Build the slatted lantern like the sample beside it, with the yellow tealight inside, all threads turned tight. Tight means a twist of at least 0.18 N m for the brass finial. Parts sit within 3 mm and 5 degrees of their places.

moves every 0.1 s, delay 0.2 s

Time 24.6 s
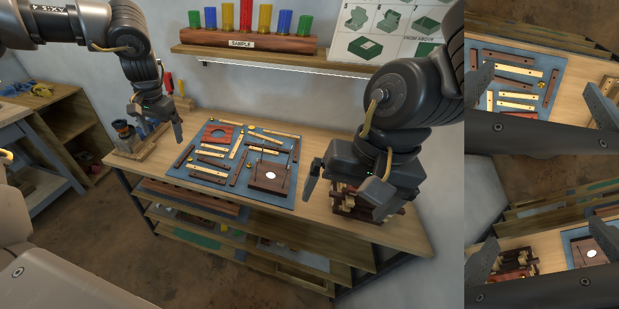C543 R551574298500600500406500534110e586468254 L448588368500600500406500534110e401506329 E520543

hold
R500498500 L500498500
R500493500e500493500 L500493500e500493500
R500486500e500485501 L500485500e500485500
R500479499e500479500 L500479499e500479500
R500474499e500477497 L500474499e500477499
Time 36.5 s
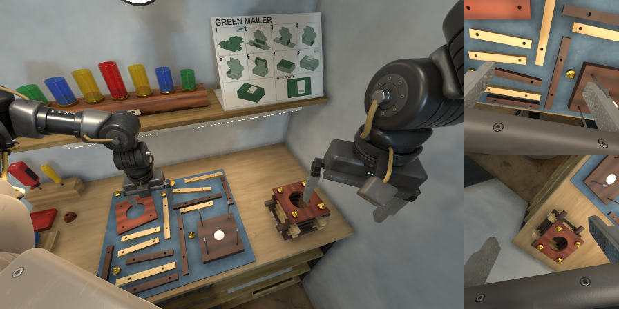C543 R551574298500600500406500534110e586469255 L434639344500600500597500525110e381543329 E520543

hold
hold
hold
E503501
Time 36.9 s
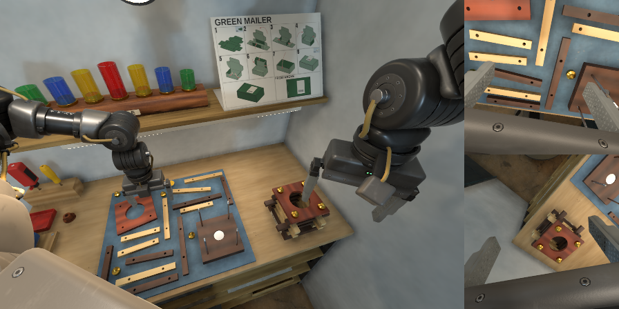C543 R551574298500600500406500534110e586469255 L434639344500600500597500525110e382543329 E520543

E517504
E537510
E549513
E542511
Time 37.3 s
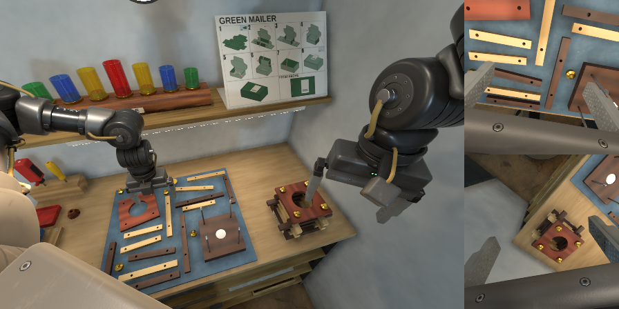C543 R552574298500600500407500536110e586469253 L436639345500600500597500523110e383543332 E521543

hold
hold
hold
hold
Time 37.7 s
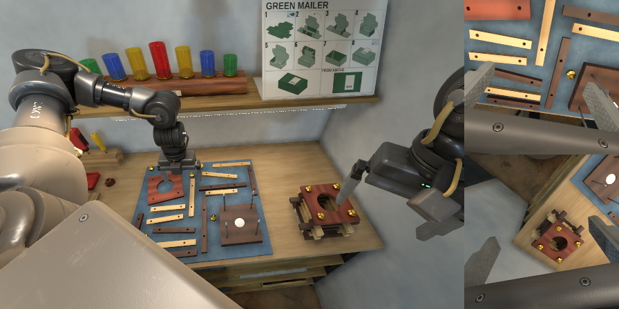C546 R563573288500600500415500552110e589468238 L458638356500600500600500505110e404542352 E531546

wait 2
R508500498500503500500e511504499 L500506508503500500460
R517500497500506500500e523508497 L501513518506500499460
R530500496500509500500e535513493 L503522531510499499460
R539500495500512500500e541516490 L504530541514499499460
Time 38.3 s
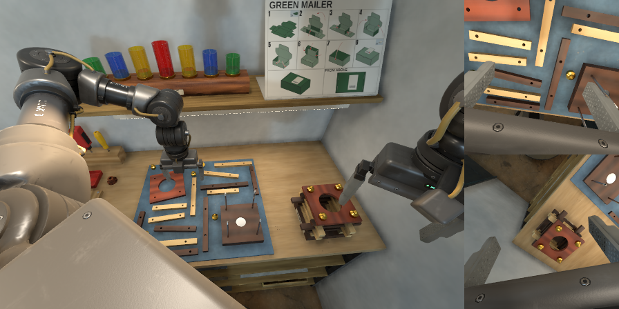C546 R565573287500600500416500554110e591468237 L459639357500600502600500504109e405542353 E532546

R535501495500511500500e537516490 L504533546516499498468e504526503
R524501496500508500500e526513494 L504533547516499498500e503528501
R510500498e513507497 L501533547516499498500e506525502
Re504502500 L501533548517499497500
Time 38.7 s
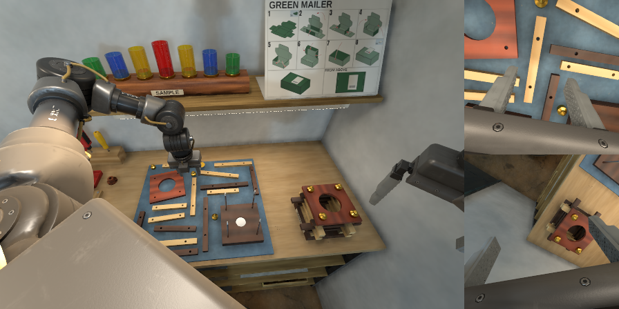C546 R578573285500600500425500566110e606474234 L459650373501598519600498505051e407549354 E532546

R498499500 L501533547517499497500
L502531544516499498500
L503524535513499498500
L503516524509499498500
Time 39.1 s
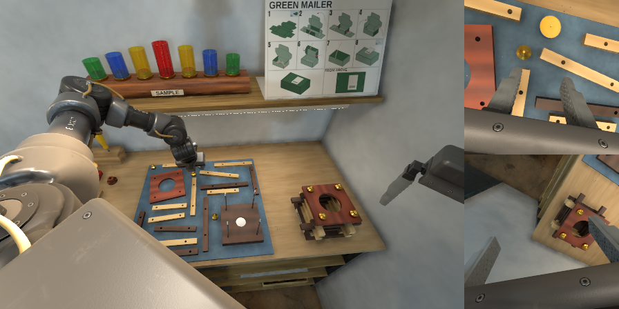C546 R581573285500600500427500568110e610476233 L461665393504591541600493506048e411560355 E532546

L502507512505500499500
L500502504
hold
hold
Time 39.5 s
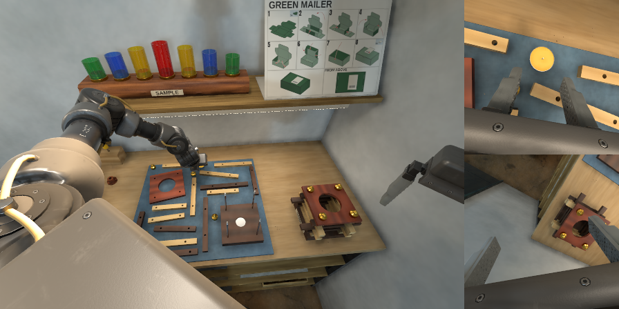C546 R581573285500600500427500568110e609476233 L461672404505585552599491506048e414567356 E532546

hold
hold
hold
L502499500
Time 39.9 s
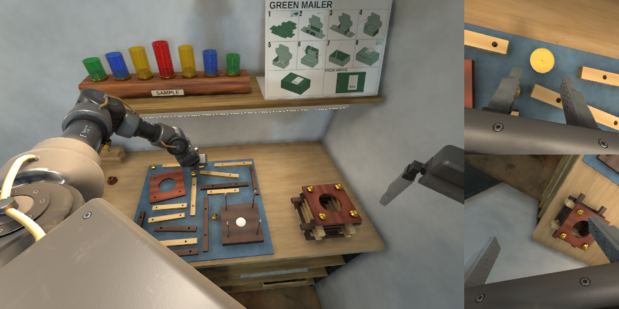C546 R581573285500600500427500568110e610476233 L461672404505585553599491506048e415567356 E532546

R500500499
hold
R501500500
hold
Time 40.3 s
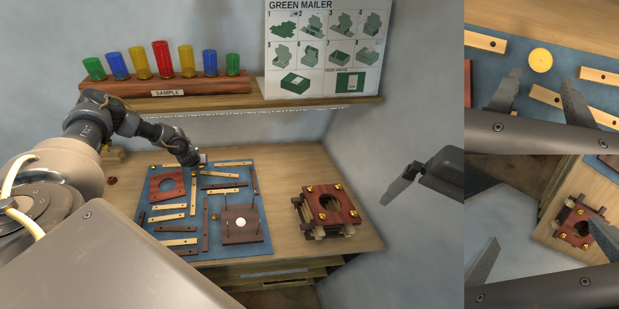C546 R581573285500600500427500568110e610476233 L462672404505585553599491505048e415567356 E532546

hold
L500500499e497504498
Le491511494
Le487516491
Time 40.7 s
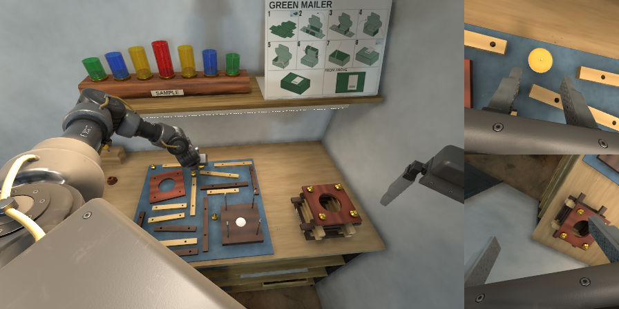C546 R581573285500600500427500568110e610476233 L462672404505585553599491506048e415567356 E532546

L499500500e487517490
Le488519489
Le489519489
Le490518489
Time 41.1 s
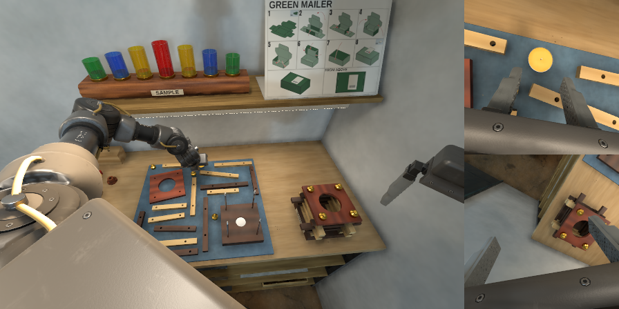C546 R581573285500600500427500568110e610476233 L462672404505585553599491506048e410572353 E532546

Le491518489
Le492519488
Le493519488
Le494519488
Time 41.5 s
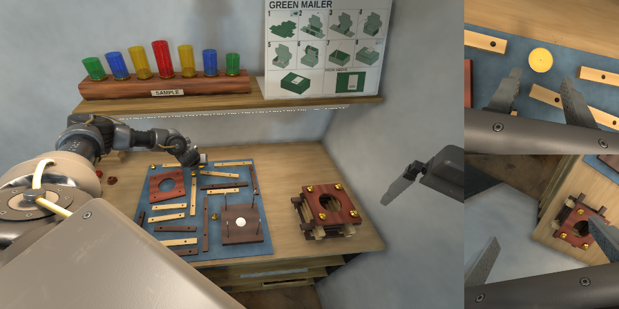C546 R581573285500600500427500568110e610476233 L462672404505585553599491506048e406580348 E532546

Le495519488
Le496520487
Le497521486
Le498521486
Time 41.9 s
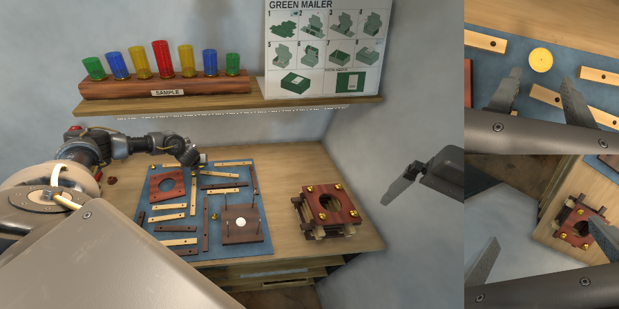C546 R581573285500600500427500568110e610476233 L462672404505585553599491505048e404588343 E532546

Le500522485
Le501523484
Le502524484
Le504524483
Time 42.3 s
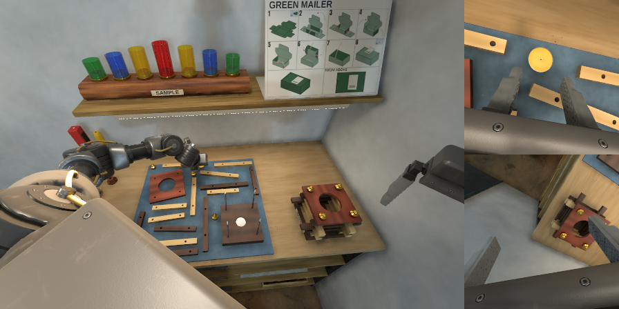C546 R581573285500600500427500568110e610476233 L462672404505585552599491505048e403597337 E532546

Le506525482
Le508526481
Le510526481
Le512525481
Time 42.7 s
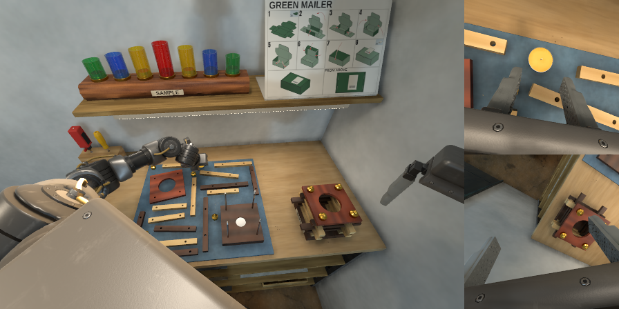C546 R581573285500600500427500568110e610476233 L462672404505585552599491505048e404607330 E532546

Le515525480
Le512519485
hold
hold
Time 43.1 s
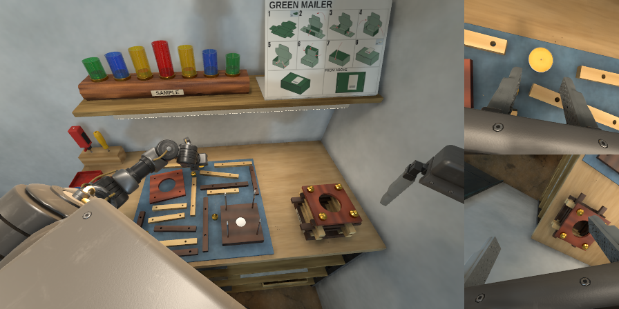C546 R581573285500600500427500568110e610476233 L462672404505585552599491505048e410618322 E532546

hold
L499503504495499500500
L499505507489500501500
L500506509485500502500
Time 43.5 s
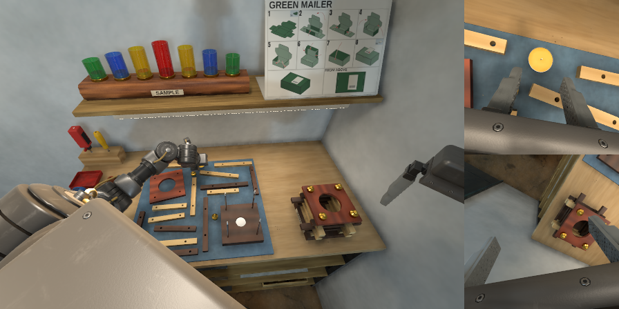C546 R581573285500600500427500568110e610476233 L462672404505585553599491505048e411620320 E532546

L501508509484500502500
L501507509483500502500
L501507508483500501500
L500506509483500501500
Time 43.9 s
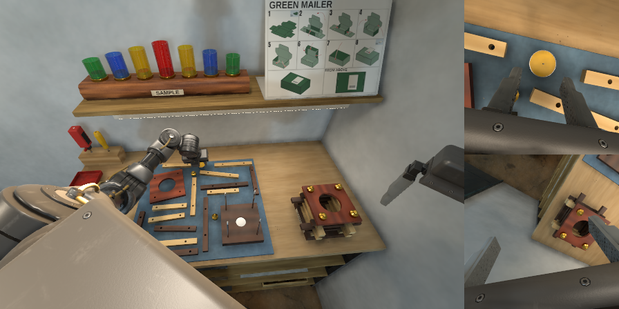C546 R581573285500600500427500568110e610476233 L461675407503593536600494507048e422617330 E532546

L500507508483500502500
L500509505487500502500
L499512501491500501500
L499512499493500501500
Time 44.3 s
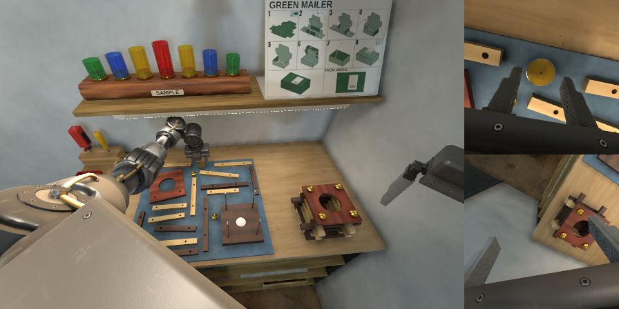C546 R581573285500600500427500568110e610476233 L462678411502599512600497508048e436605345 E532546

L499508500495499501500
L499504500
hold
hold
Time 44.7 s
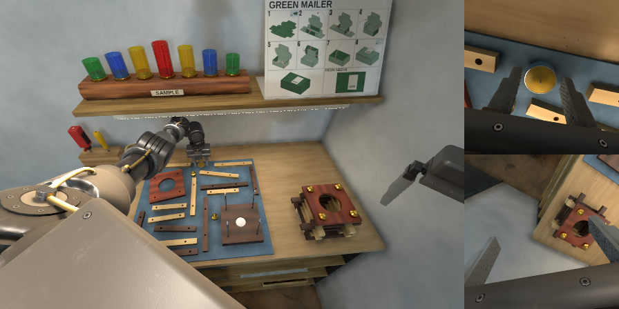C546 R581573285500600500427500568110e610476233 L462682412500600500600500508048e444597351 E532546

L500500500500500500487
hold
hold
hold
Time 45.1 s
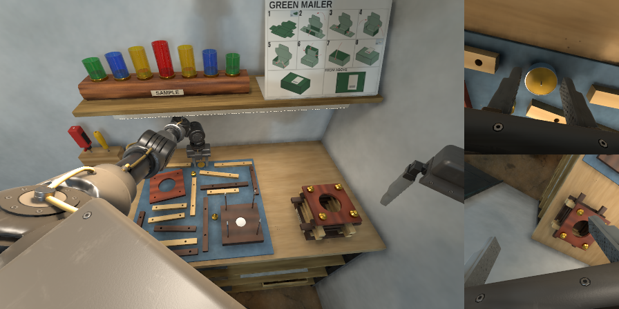C546 R581573285500600500427500568110e610476233 L462683412500600500600500509048e444596351 E532546

hold
hold
L499497500507500500500
L499495500514500499500
L499493497517500498500
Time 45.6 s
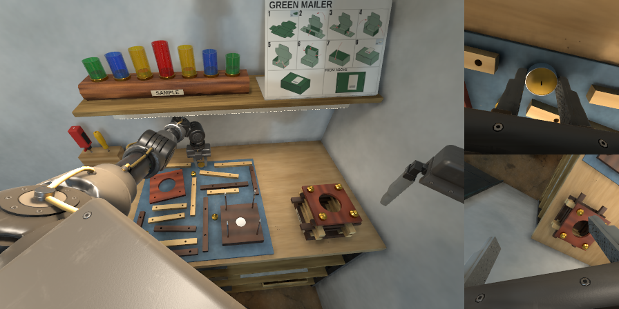C546 R581573285500600500427500568110e610476233 L462683412500600500600500509037e444596352 E532546

L500489495517500498500
L499483488515500498500e468527468
L499477478512501499500
L500476466510500499500
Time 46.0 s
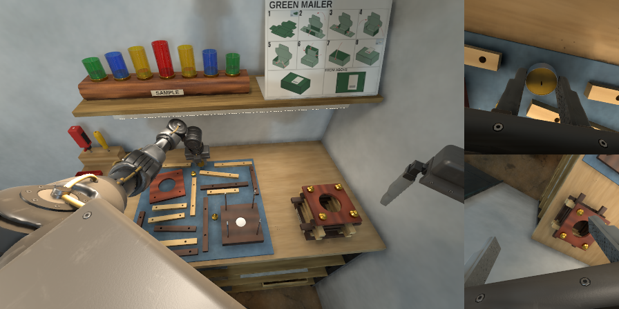C546 R581573285500600500427500568110e610476233 L462680411502598522600497508037e430609340 E532546

L502478459509500499500e475515473
L507480464506500499500e475496492
L511481473e474469518
L513482478e477454531
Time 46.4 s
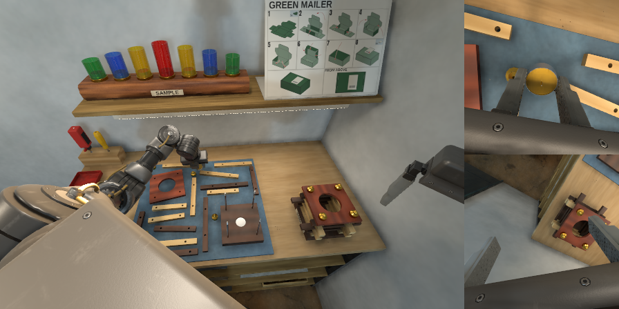C546 R581573285500600500427500568110e610476233 L462670398503593537600494507037e418618327 E532546

L514483478498500500500e484449535
L516481478497500500500e495447537
L517479478497500500500e504446537
L518477476497500500500e513445536
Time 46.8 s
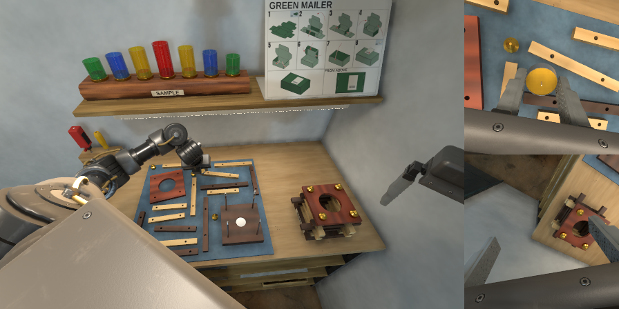C546 R581573285500600500427500568110e610476233 L468663387504592540600493507037e409603337 E532546

L520476474496500501500e521444535
L522475473496500501500e530445532
L526475470495499501500e539446529
L529476466494499501500e546452524
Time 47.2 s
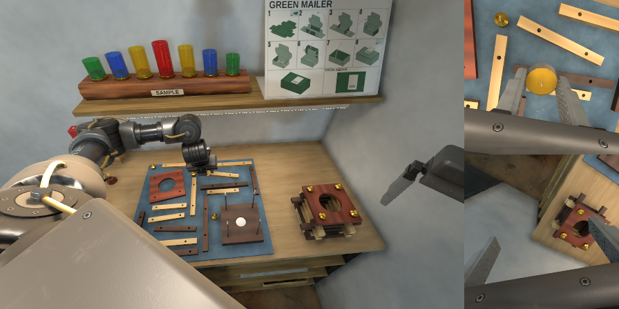C546 R581573285500600500427500568110e610476233 L475654377504593536600493506037e414581352 E532546

L532479463492500501500e551456518
L534484460490500502500e553462514
L535490458488500502500e554466509
L536495457487500502500e555468505
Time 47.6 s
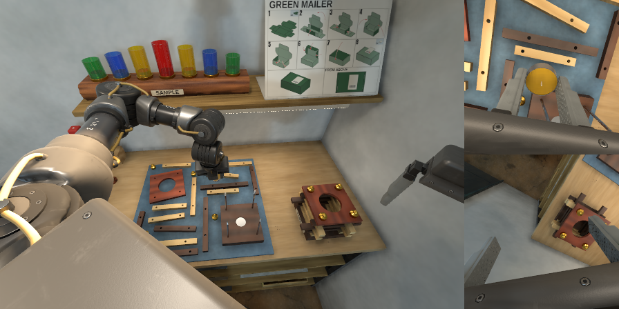C546 R581573285500600500427500568110e610476233 L487645362503596529600494507037e431561361 E532546

Re499499500 L537497457487500501500e554470500
L535498460487499501500e546479497
L528500468489499501500e535490496
L520499478492500500500e520499497
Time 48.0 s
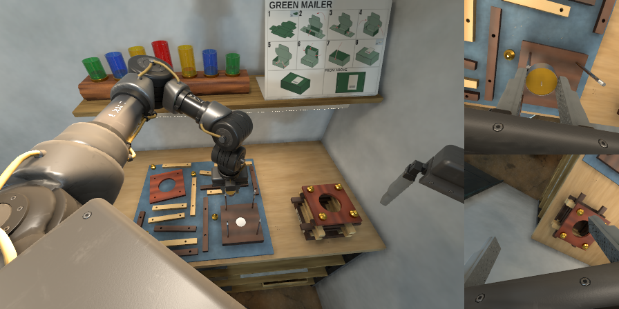C546 R581573285500600500427500568110e609476233 L502642344501599512600498508037e454548364 E532546

L510499489e510500498
Le503500499
hold
L500500500
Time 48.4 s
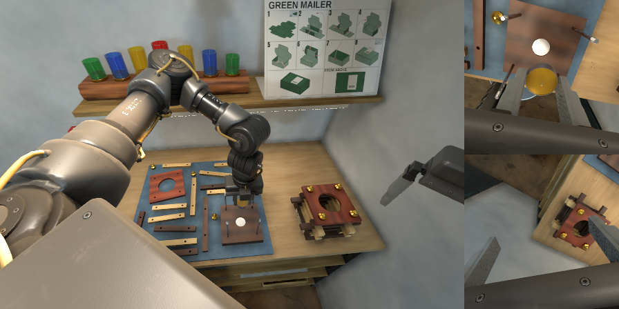C546 R581574285500600500427500568110e609476233 L510642334500600500600500508037e464547363 E532546

L501499500500500500500
L501504500
L500512500
L500525501
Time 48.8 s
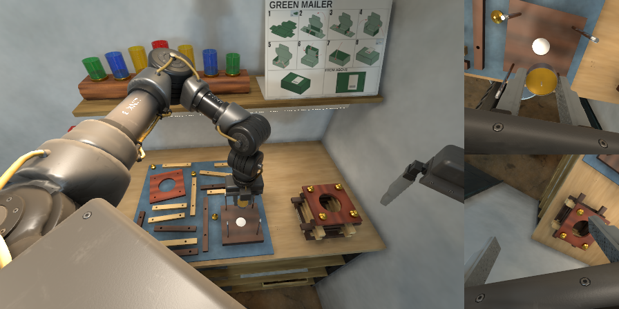C546 R581573285500600500427500568110e609476233 L510642334500600500600500508037e464546362 E532546

L500538501
L499547501
L499550501
L500547500
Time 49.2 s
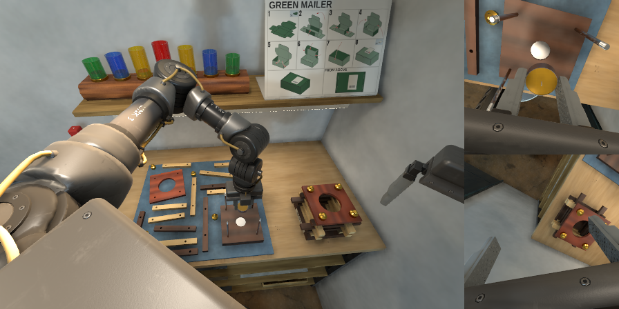C546 R581573285500600500427500568110e609476233 L510652334500600500600500508037e465554362 E532546

L500538500
L500528499
L500517500e503510497
L500509500
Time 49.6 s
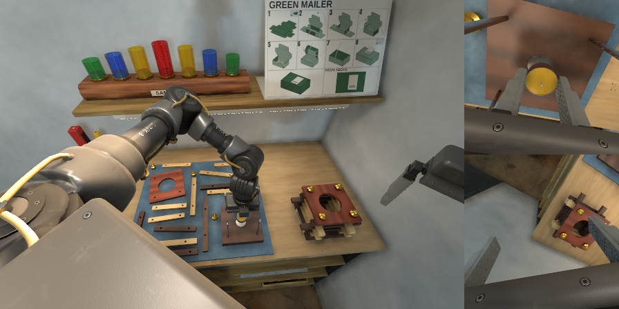C546 R581573285500600500427500568110e609476233 L510671334500600500600500508037e466569360 E532546

L500506500
L500504500500500500509
L500502500
hold
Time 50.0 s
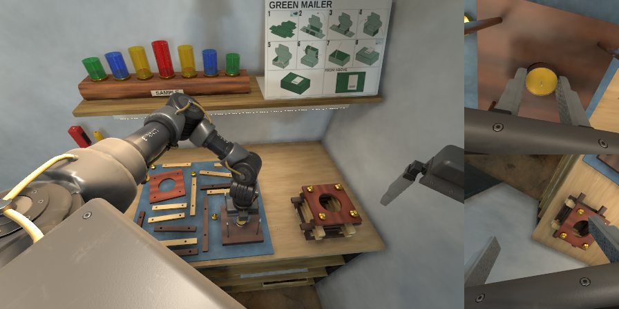C546 R581573285500600500427500568110e609476233 L510677334500600500600500508037e467572359 E532546

hold
hold
hold
hold
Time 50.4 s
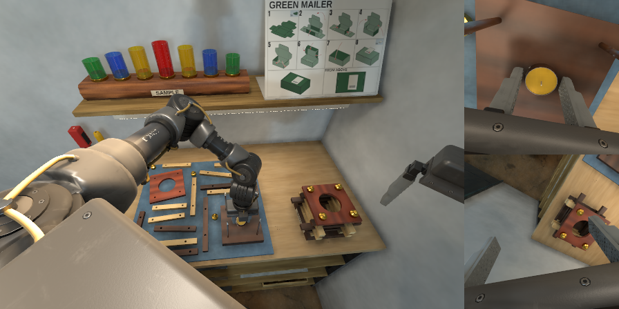C546 R581573285500600500427500568110e609476233 L510677334500600500600500508046e467573359 E532546

hold
hold
hold
L499500500
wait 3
L500491500
L500479500
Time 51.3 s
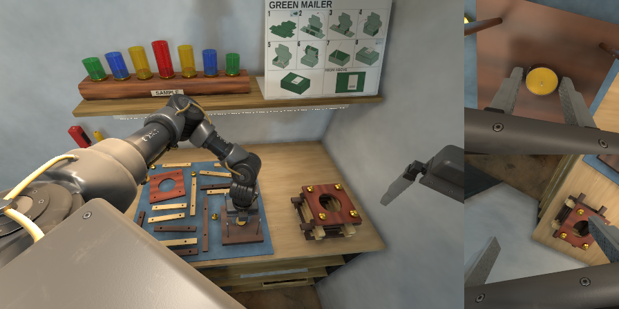C546 R581573285500600500427500568110e609476233 L510677334500600500600500508046e466573359 E532546

L500464500
L500454501500500500476
L499454504500504500500
L496464509500509501500e493467505
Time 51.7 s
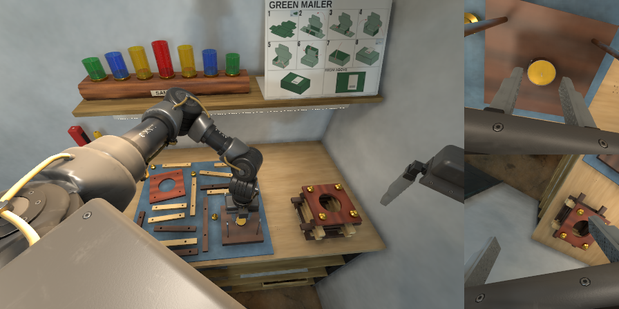C546 R581573285500600500427500568110e609476233 L510669334500600500600500508046e465567361 E532546

L494480516500514501500
L494493520500517500500
L493500522499519500500
L492500522499519500500
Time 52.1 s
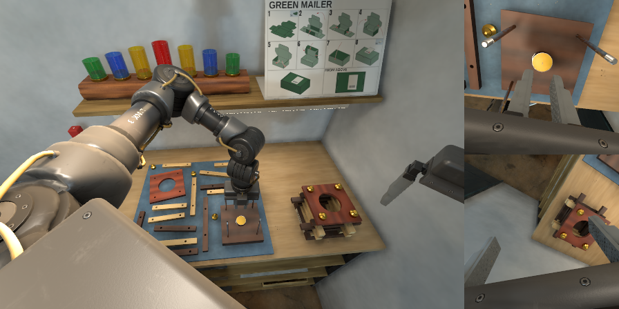C546 R581573285500600500427500568110e609476233 L509654338500600501600500497022e462554363 E532546

L492500522500519500500
L493500521501519500500
L493500521500519500500
L493500521500519500500
